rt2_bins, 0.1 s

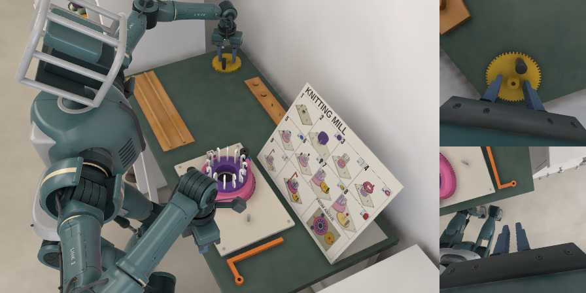R 312 -307 220, 0 0 -100, 37 -93 0, 14. L 421 620 23, 1 0 -100, -96 29 -1, 44. Base. Camera 334 -840 1143, 3 67 -74, 100 -4 0

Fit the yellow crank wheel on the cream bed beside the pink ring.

0 128 128 128 128 128 128 222 128 128 128 128 128 128 246 128 128 128
